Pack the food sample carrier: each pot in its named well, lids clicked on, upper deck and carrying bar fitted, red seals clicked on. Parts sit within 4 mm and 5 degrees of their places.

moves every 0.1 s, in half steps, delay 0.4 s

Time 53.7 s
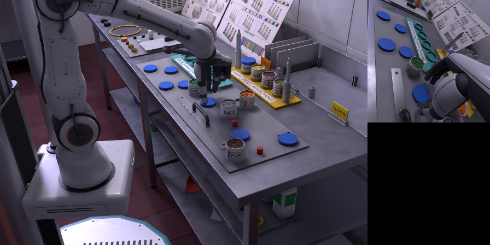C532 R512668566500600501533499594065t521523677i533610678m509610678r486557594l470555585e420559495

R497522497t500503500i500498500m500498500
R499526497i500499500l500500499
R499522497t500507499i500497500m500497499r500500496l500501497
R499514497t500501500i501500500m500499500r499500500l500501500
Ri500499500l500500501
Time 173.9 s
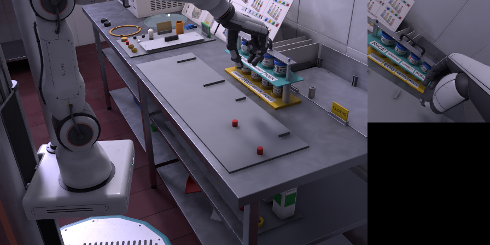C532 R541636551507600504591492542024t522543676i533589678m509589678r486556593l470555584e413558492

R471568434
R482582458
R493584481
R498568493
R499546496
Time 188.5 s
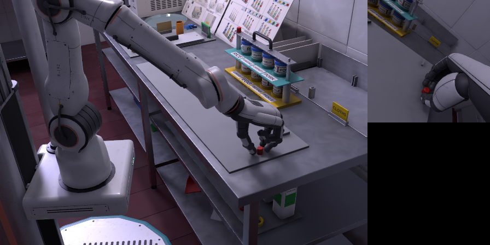C532 R543672488509599504592490539016t522549676i534588677m509586677r486557593l470556584e423559491

R500496500i500494498r500500496l501501497
R501488503t500510497i499494498m499494498r500501496l501501497
R504478508m499493498r500501496l500501497
R511464525t500511497r500501496l500501497
R519452544r499501496l500501497
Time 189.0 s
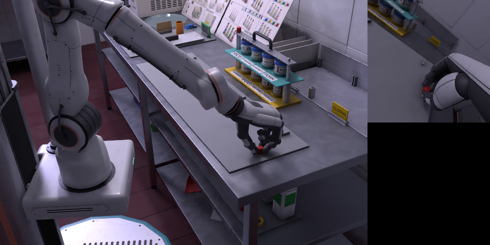C532 R543673489510599504592490539008t523555675i533585677m509583676r486557588l470557580e423559491

R528442564i499494499r499501496l500501497
R534438576
R537442581t500512496i499493498m500493497r500502498l500501498
R540444586
R540446584
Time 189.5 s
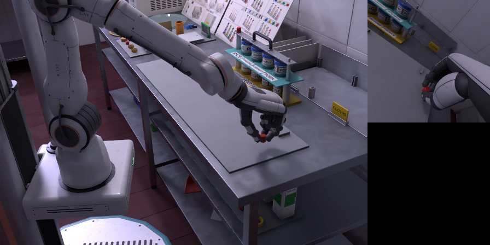C532 R548662498510599504592490539007t522555675i533584677m508582677r486559581l469559574e420558492

R540444584
R540442586
R538444586
R540446586
R540446586
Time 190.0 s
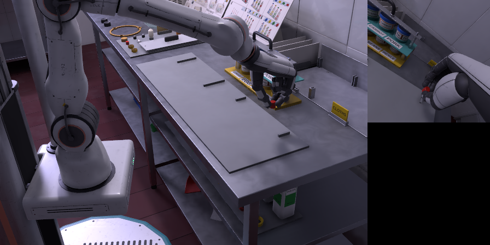C532 R559647521509600503592490539007t522554675i533584677m508582677r486560579l469560572e425559494

R540446584
R540448584
R537460581
R533476574
R522498549
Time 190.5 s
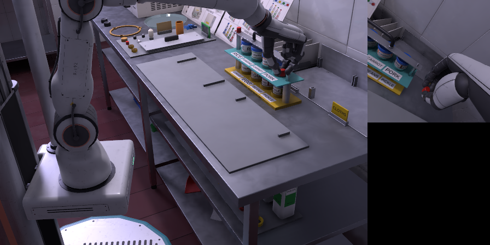C532 R570633544509600504592490539007t522554675i533584677m508582677r486560579l469560572e436561498

R511512525
R504512508
hold
hold
hold
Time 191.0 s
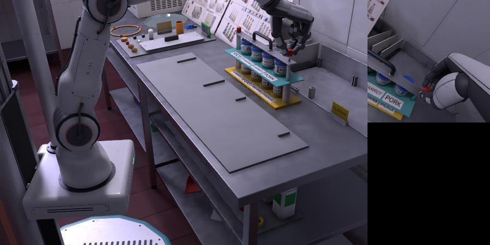C532 R578629560509600503592490539007t522554675i533584677m508582677r486560579l469560572e446565504

hold
hold
R497496497t499513496m500493498r499501500
hold
R497496497
hold
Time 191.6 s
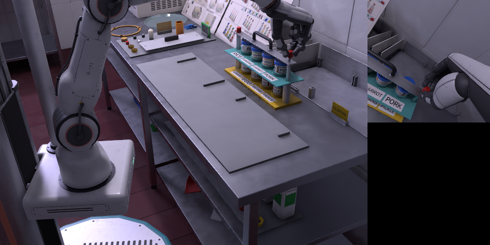C532 R578630561510599504591489539007t522554675i533584677m508582677r486560579l469560572e446565505

hold
R497502497
R496508494
R497510495
R497508497
R496508499
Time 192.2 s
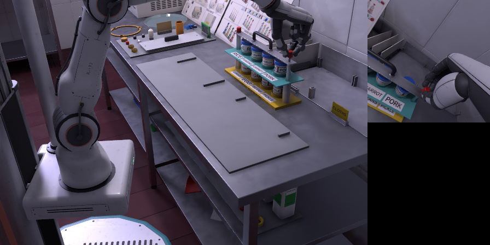C532 R578630561510599504591489539007t522554676i533584677m508582678r485561580l469560572e446565505

hold
R499498497
hold
Rt500517494i499492498m500491496
Rt501528488i498486495m499486493l501499501
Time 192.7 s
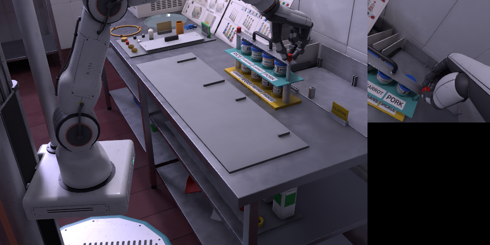C532 R578632560510599504591489539007t522555676i533584677m508582678r485561580l469560572e446565504

R499498497t502531486i497484494m499484492
R499500497t502531487i497483494m499483492
R499502497
R499502497l500500499
R499504497
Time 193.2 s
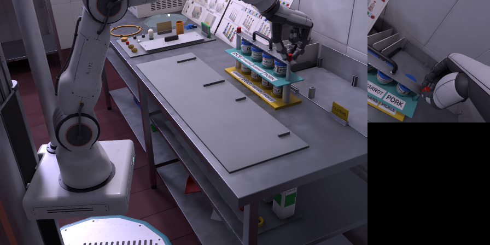C532 R578632560510599504591489539005t522556675i534583677m508582677r485561580l469559573e446565504

R498508499
R498512499
R499518497
R499524497
R499530497
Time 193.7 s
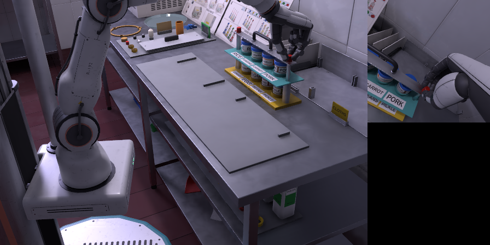C532 R578633560510599504591489539003t522556675i534583678m508580677r485561580l468559572e446565504

R499532497t503531486
R499532497
hold
R501530498
hold
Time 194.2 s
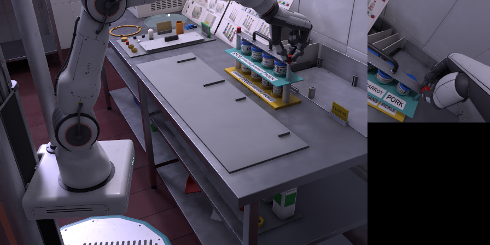C532 R578634560512599505591487539003t522556675i534583678m508579676r485561580l468559572e445565504

Rt502523490i497488495m500489495
R500524500t501508498i499496499m500496499
R500518500t500499500i500501500m500501500
R501512498t500499500i500501500
R498504499t500499500i500502500m500502500
R498496499t500499499i500502500m500503500
R496488499t500498499i500503500m500504500
R494470498t500489500i499509500m500511501r500497504l501498505
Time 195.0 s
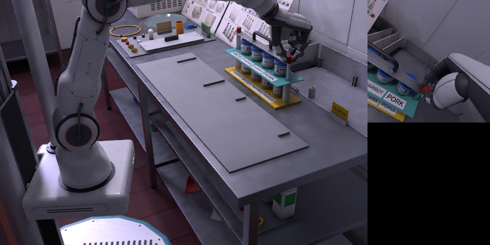C532 R578635560511599505591488539007t522554675i535584678m508580676r485561580l468559572e446565504

R485454493499500502500t499483501i499513500m501517501r501496505
R463450484t499480502i499516500m501518501r501498509l501498508
R442454473499500504500t500481501i500516500m501517500r500499507l501499506
R423464465498500506500t500482501i500517501m501516501r500500506l500500504
R415482462496500507500t500486500i500513500m500513500l501500502
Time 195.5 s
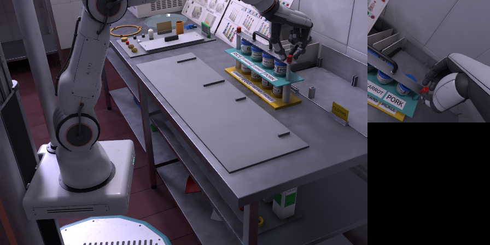C532 R577629560510599504592490539029t522543675i534595678m508593677r486558583l469557576e445564504

R412492461495500509500i500506500m500507500r500500503l501500502
R412492461497500510500t500496500
R415490462497500510500l500499502
R424492467r500500501
R442494473496500507500
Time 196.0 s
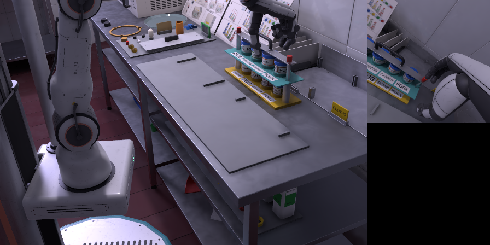C532 R557622552506600502592494539078t521517676i534617678m509617678r486557592l470556583e427559497

R460498481
R482500490
R493500496
hold
hold
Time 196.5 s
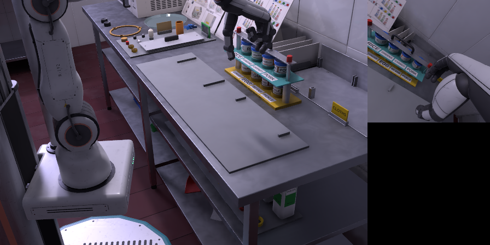C532 R540621544502600501592498538080t521515677i534617678m509617678r486557594l469555585e412558492

hold
hold
hold
hold
hold
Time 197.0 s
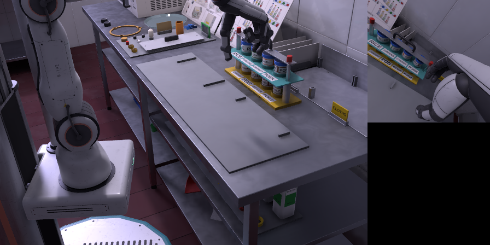C532 R539621544500600500592500539080t521516677i534617678m509617678r486557594l469555585e412558492

hold
hold
hold
hold
hold
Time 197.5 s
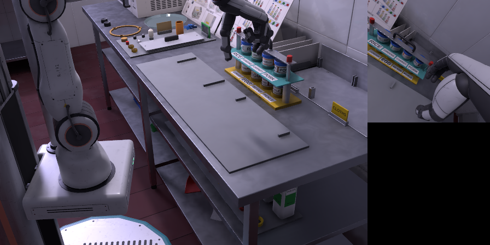C532 R539621544500600500592500539080t521516677i534617678m509617678r486557594l469555585e412558492

hold
hold
hold
hold
hold
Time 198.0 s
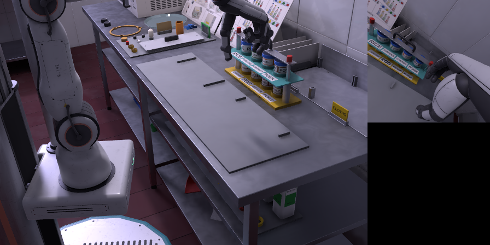C532 R539621544500600500592500539080t521516677i534617678m509617678r486557594l469555585e412558492

done
